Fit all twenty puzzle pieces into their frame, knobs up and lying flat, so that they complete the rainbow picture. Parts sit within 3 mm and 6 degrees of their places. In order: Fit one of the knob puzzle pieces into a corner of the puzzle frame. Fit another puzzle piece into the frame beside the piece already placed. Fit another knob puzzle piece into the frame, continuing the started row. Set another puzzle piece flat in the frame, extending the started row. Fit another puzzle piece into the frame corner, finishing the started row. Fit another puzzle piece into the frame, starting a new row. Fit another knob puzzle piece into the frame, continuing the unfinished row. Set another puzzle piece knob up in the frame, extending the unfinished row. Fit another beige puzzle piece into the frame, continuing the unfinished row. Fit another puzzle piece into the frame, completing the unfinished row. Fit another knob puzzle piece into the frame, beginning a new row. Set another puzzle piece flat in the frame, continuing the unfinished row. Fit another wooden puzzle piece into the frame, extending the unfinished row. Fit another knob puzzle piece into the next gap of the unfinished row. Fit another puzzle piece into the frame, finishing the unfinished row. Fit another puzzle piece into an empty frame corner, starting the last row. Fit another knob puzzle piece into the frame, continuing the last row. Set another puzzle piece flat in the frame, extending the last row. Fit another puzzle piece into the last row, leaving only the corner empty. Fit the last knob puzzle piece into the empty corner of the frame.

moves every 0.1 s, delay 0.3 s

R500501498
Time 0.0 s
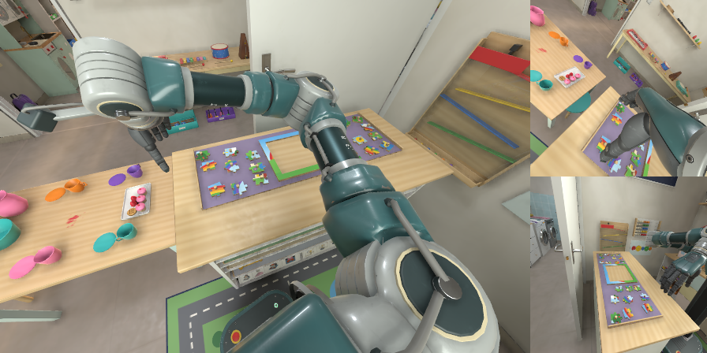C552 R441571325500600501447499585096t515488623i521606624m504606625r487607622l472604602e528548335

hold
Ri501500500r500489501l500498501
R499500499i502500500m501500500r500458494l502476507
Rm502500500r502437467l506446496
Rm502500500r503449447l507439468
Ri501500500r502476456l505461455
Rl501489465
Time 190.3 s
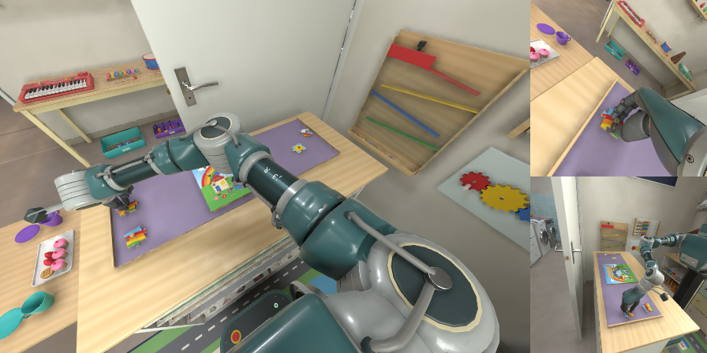C552 R389625318500600500440500580004t515537624i524556625m506557625r490540564l479539558e485560316

R513484508r500501499l500501499e513505510
R523489516
R533495523
R540498528
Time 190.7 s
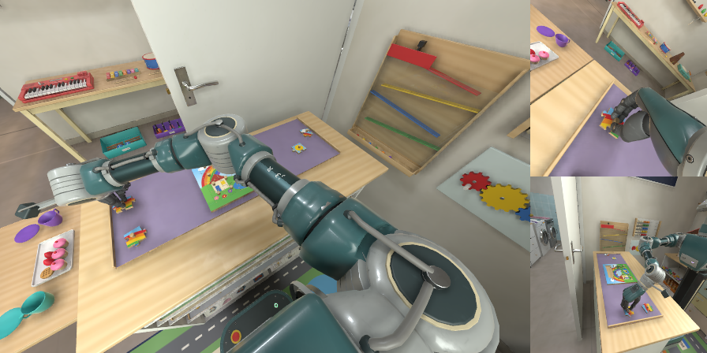C552 R390619319500600500440500580004t515537624i523556626m506556625r490540562l479539556e487561318

R543500530e542497522
R544501531e546495520
R544501531e547495517
R545501531
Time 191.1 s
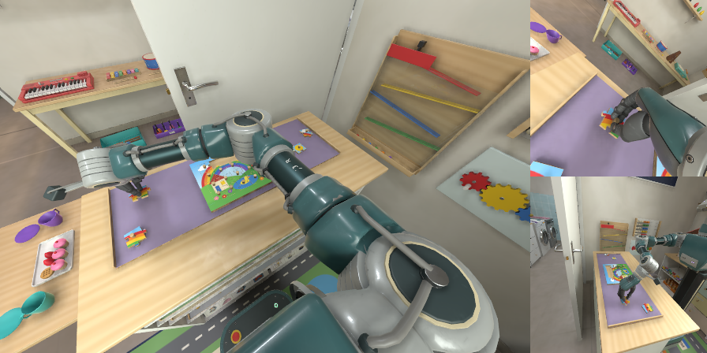C552 R403616329500600500440500580004t515537624i523556626m506556625r490541561l478540555e500562326

R544501531
R544501531
R544501531499501500500e544497504
R544500531e542494502
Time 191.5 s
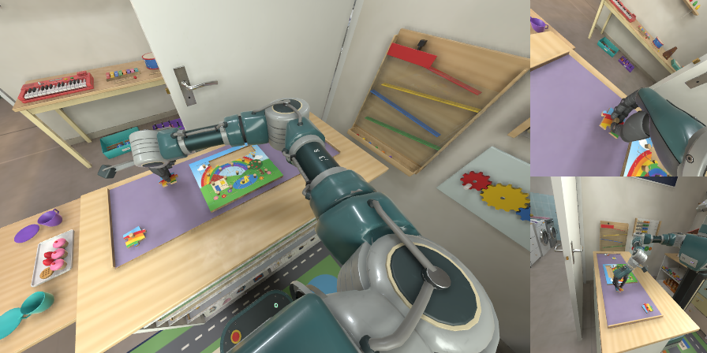C552 R425616345500600501440499580004t515537624i523556626m506556625r490541561l478540555e526560335

R542500530
R536500525
R529501520
R518505512
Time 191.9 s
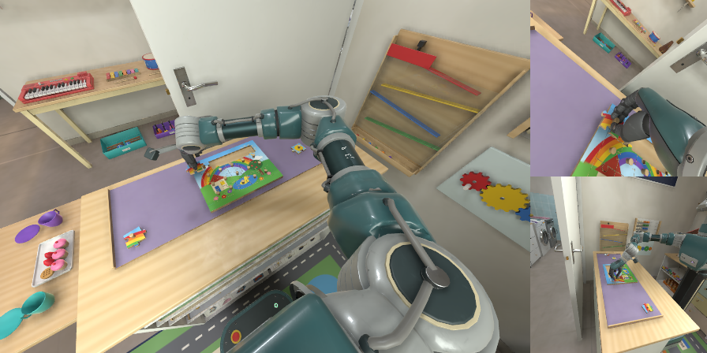C552 R442616357500600500441500580004t515537624i523556626m506556625r490541561l478540555e540559336

R510508506
R504509502
R501508500
R500505499
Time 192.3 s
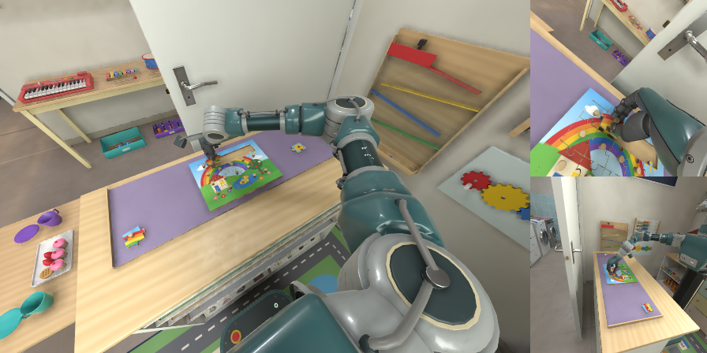C552 R454616366500600500441500580004t515537624i523556626m506556625r490541561l478540555e551559335

hold
R500501499
hold
hold
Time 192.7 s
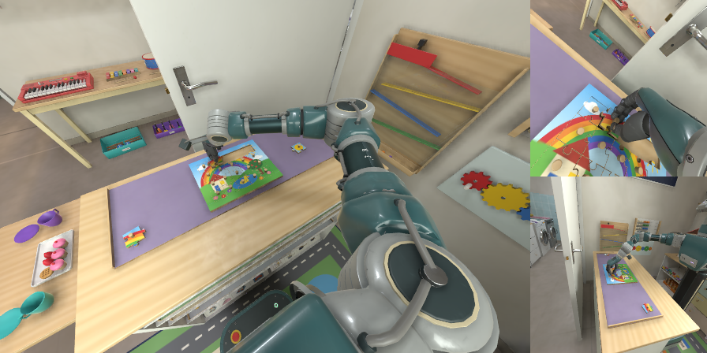C552 R456619367500600500441500580004t515537624i523556626m506556625r490541561l478540555e552560334

R499500498
hold
hold
Rt500503499
hold
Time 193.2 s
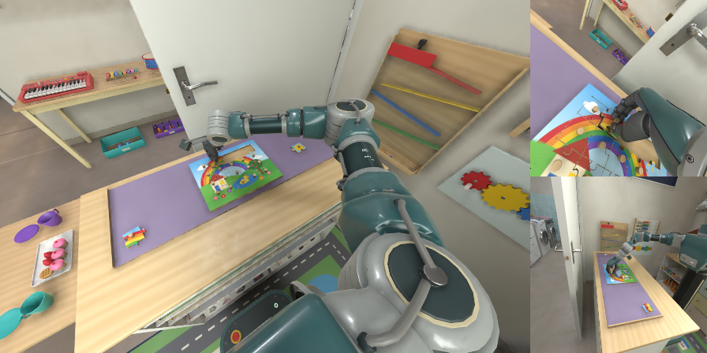C552 R455620367500600500441500580004t515537624i523556626m506556625r490541561l478540555e552561334

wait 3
R500501499501498500500
R501502498502496500500
R501503498
R500504499
R499504499
R499504499
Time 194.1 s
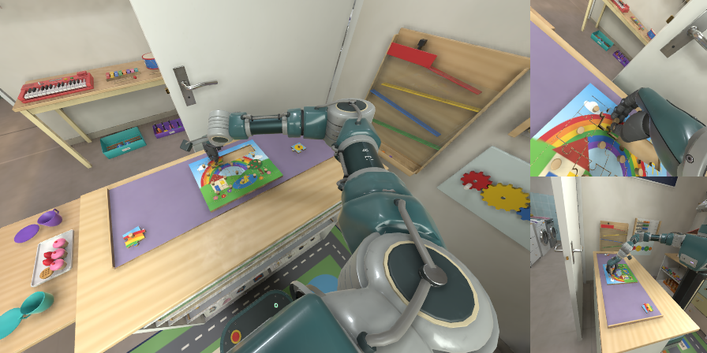C552 R456620367500600501438499579004t515537624i523556626m506556625r490541561l478540555e553561334

R500504499
R500504498
R500503498e500497500
R500503498
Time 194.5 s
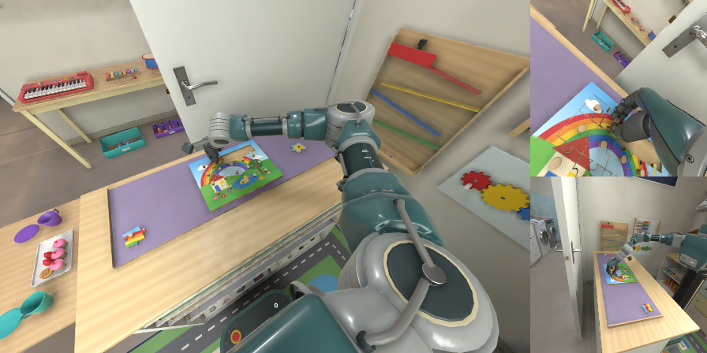C552 R456621367500600501438499578004t515537624i523556626m506556625r490541561l478540555e553561334

hold
R500501499
hold
hold
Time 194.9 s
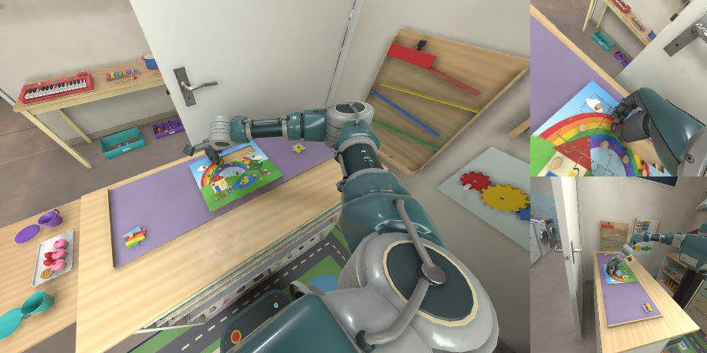C552 R456624367500600501438499578004t515537624i523556626m506556625r490541561l478540555e553562334

Rt500502500i500499500m500499500
Rt500501500i500501500m500500501
Rt500499500m500501500
Rt500498500i500502500m500502500
Rt500497500i500502500m500503500
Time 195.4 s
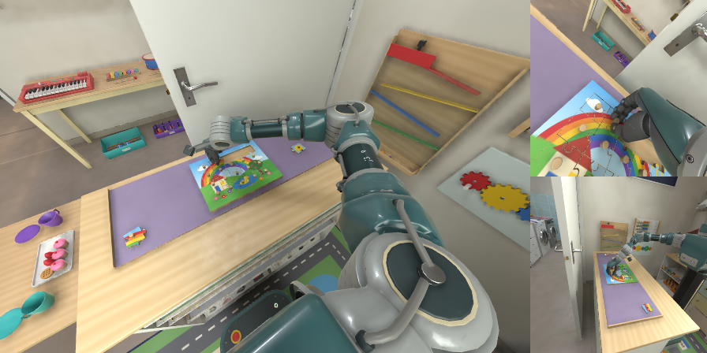C552 R456623367500600501438499578004t515537624i524556626m506556626r490541561l478540555e553562334

Rt500496500i500503500m500504500
Rt500492500i500508500m500508500r500500502l500500501
Rt500492500i500508500l500500502
Rt500493500i500507500m500504500r500499503
